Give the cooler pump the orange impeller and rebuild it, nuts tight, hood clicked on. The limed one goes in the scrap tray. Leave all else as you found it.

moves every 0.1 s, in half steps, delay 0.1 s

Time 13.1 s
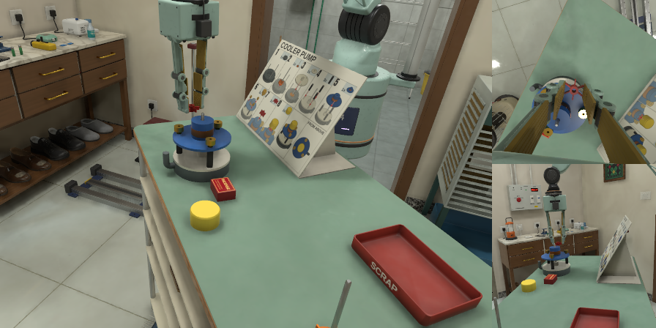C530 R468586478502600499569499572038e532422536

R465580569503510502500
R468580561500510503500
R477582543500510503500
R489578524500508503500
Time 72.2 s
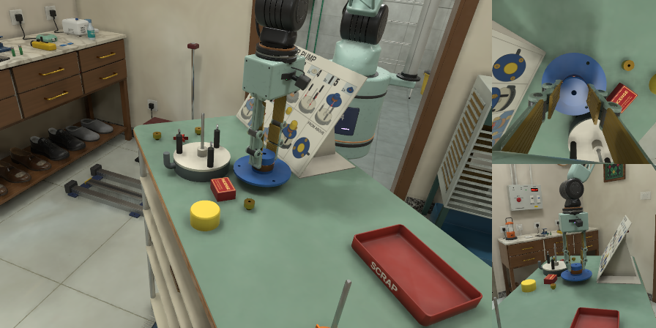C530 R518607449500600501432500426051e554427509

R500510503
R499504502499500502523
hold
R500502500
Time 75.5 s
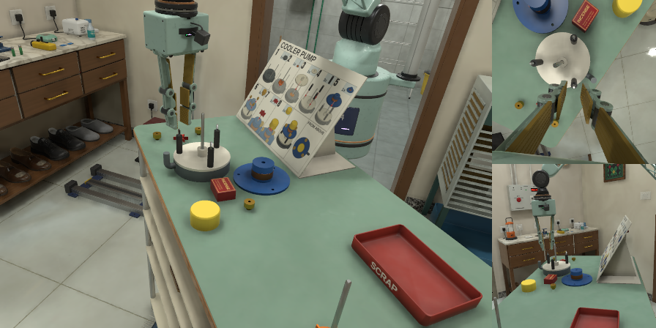C530 R463589460500600500432500426030e529431525

R501546498
R500554500
R500546500
R500530500
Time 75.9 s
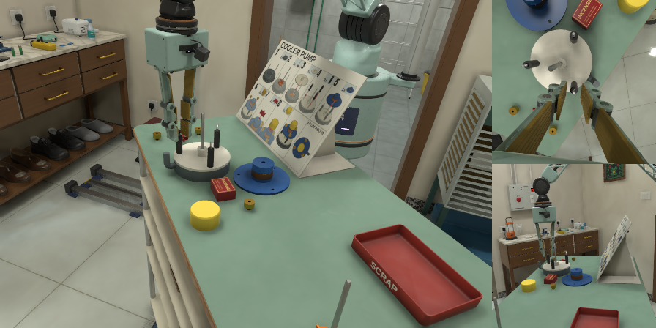C530 R463600460500600500432501426030e525436521

R502512501
hold
hold
R500500500500500500470
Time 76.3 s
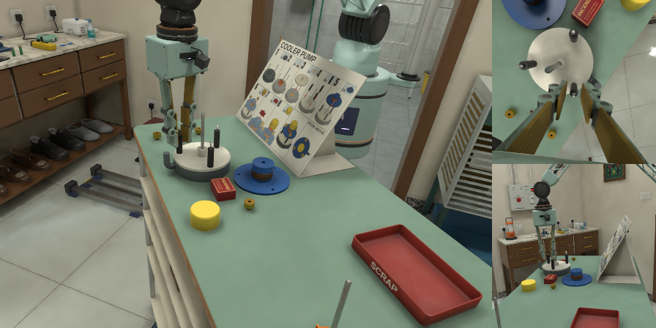C530 R463601460500600500432500426030e525436520

hold
hold
hold
hold
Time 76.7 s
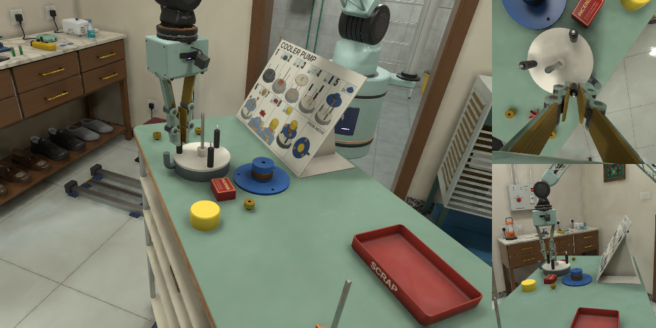C530 R463601460500600500432500426014e525437520

hold
R500498500
R500484500
R500464500
R500436500
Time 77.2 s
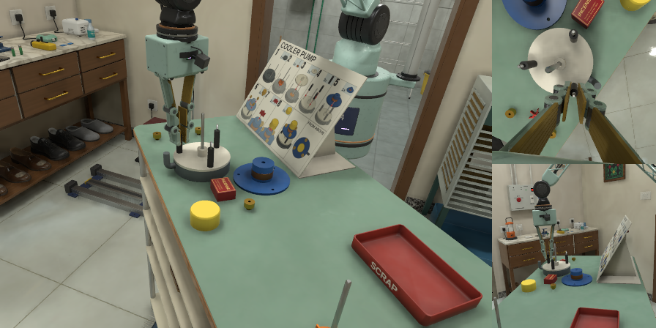C530 R463600460500600500432500426013e525436521

R499414502
R499410502
R496424505
R485460513
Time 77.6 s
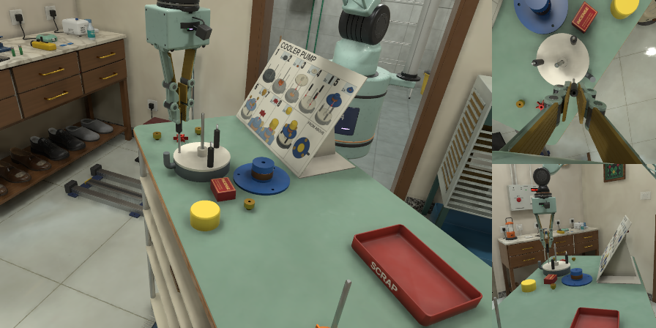C530 R463584460499600499432499426013e531428526

R473492525
R460530540
R449552549
R445560556
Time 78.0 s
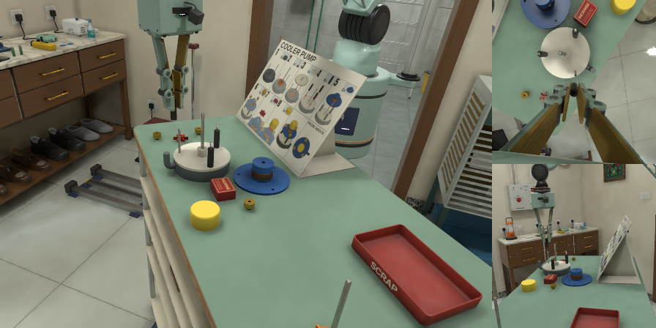C530 R458581465501600500432501426013e528427530

R447564555
R455568546
R466576534
R481578518
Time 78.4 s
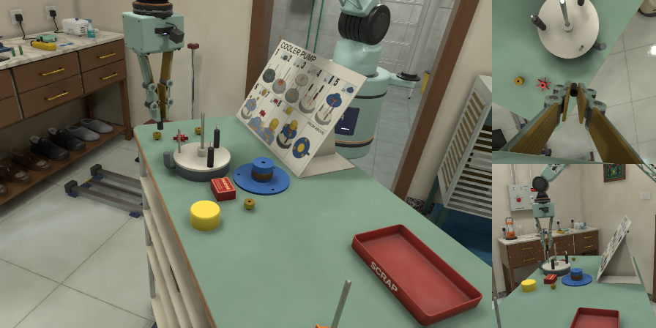C530 R447595476502600500432501426013e517435532

R494572508
R500550500
R501530498
R501512498
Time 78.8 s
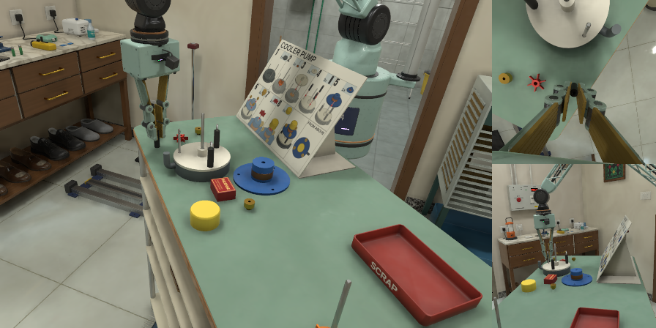C530 R444610478501600500432501426013e511442529

R500504500499500502516
hold
R502502501
hold
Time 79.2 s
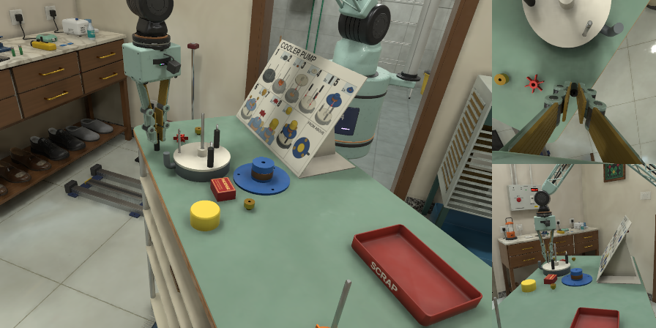C530 R444611478500600500432500426015e511443529

hold
hold
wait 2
R500484500
R500462500
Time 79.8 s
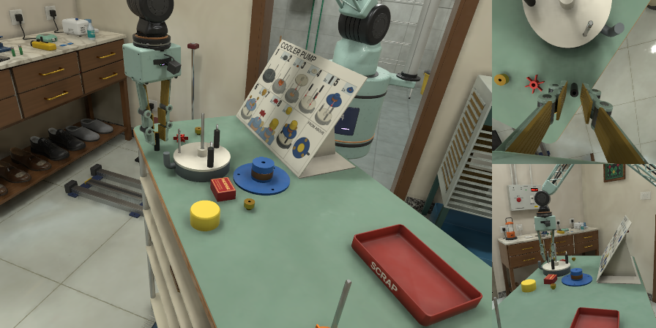C530 R445611479500600500432500426030e511443529

R503430500
R510412497
R529412495
R553426490
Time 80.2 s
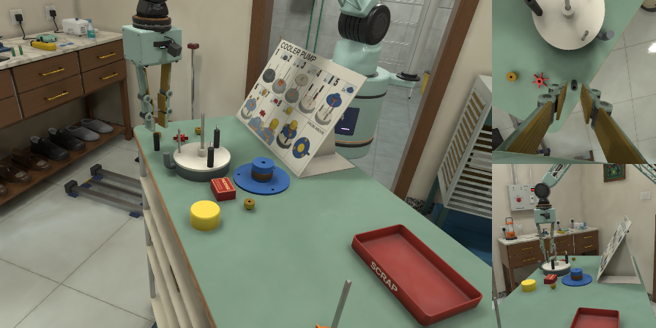C530 R446596478499600499432499426030e519432534

R579458485
R595484482
R603502481
R603504481
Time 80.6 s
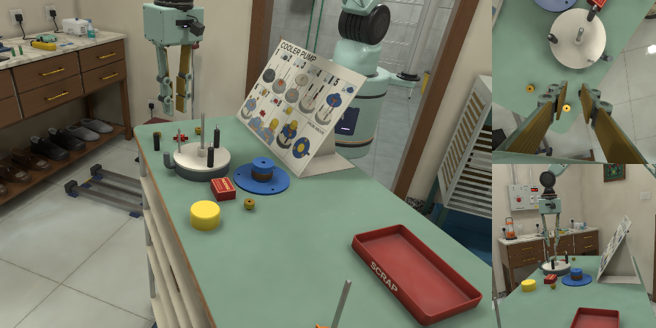C530 R461588476499600499432499426030e528425534

R597504481
R588504484
R564504489
R540502493
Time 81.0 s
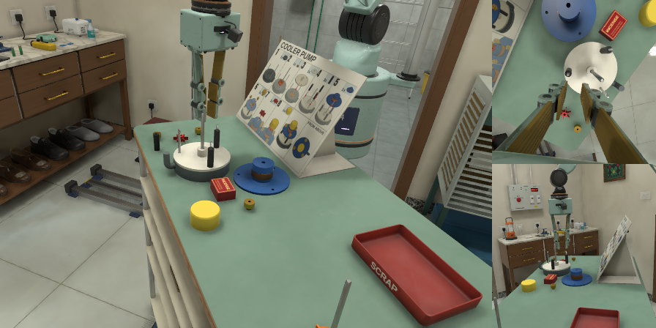C530 R483588472498600500432498426030e542418531

R516504495
R504502498
hold
hold
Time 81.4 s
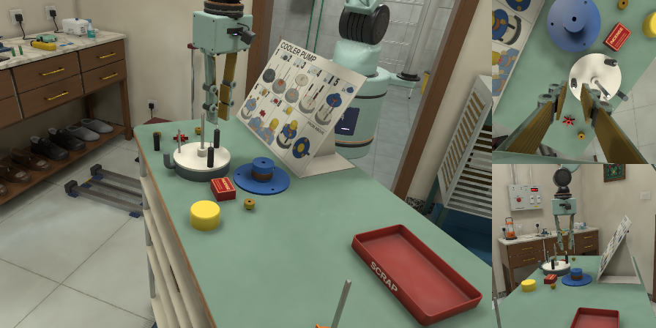C530 R487589471499600500432499426030e542418531

R500512500
R500528500
R498546499
R498554499
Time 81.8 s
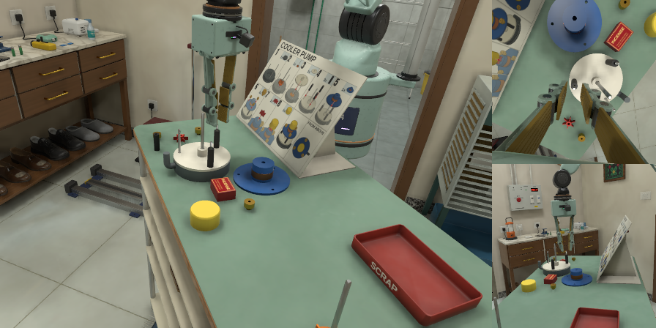C530 R487592471500600500432500426030e541420529

R500546500
R502530501
R502510501
hold
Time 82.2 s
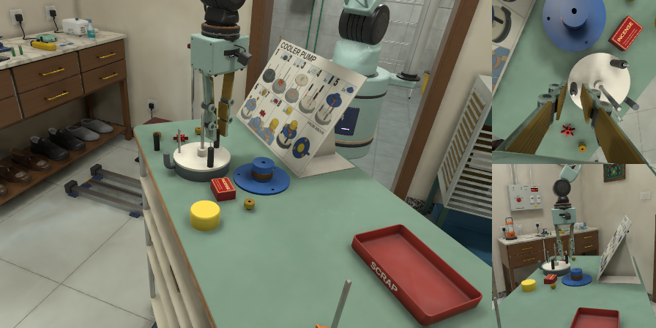C530 R487601471500600500432500426030e537425525

R500500500
R500500500500500500470
hold
hold
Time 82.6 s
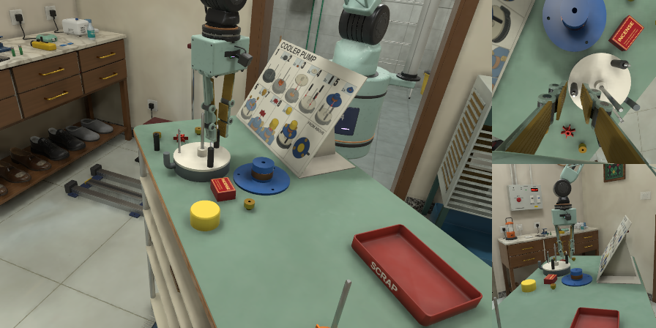C530 R487601471500600500432500426028e537425525

hold
hold
hold
R500498500
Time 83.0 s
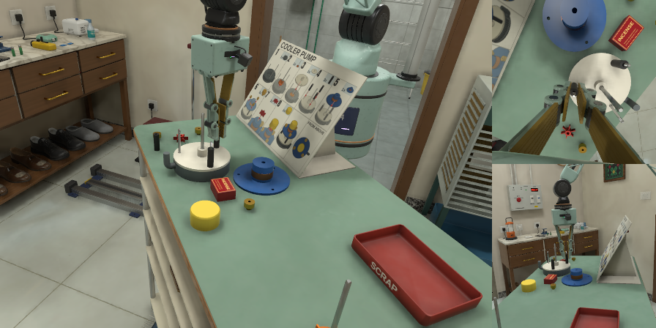C530 R487601471500600500432500426013e537425525

R500484500
R500464500
R500434500
R500414500
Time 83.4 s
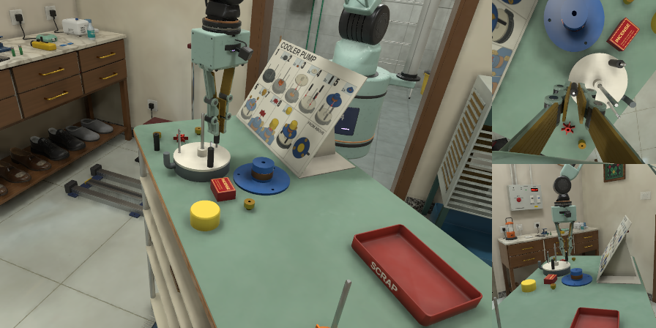C530 R487596471500600500432500426013e538423527

R502412501
R506424499
R520458500
R536494502
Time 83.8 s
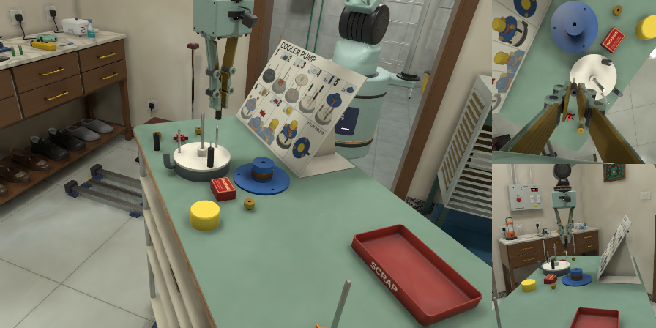C530 R489578471500600499432499426013e547413535

R556530503
R572550505
R579560505
R578562507
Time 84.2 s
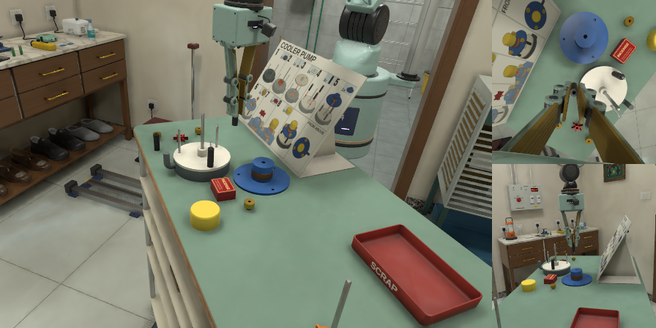C530 R503588472499600500432500426013e551413532

R564568506
R548574504
R526576502
R512570501
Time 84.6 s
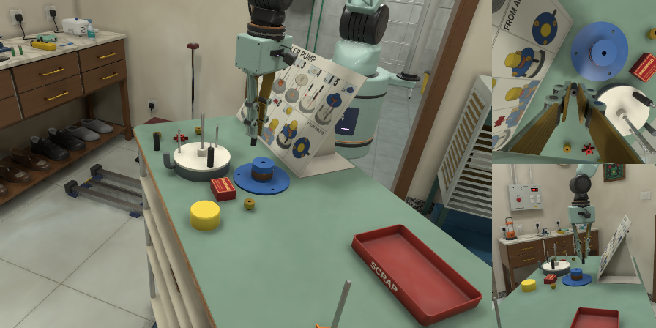C530 R513601473499600501432500426013e552416526

R502550501
R500530500
R502514501
R500506500499500502516
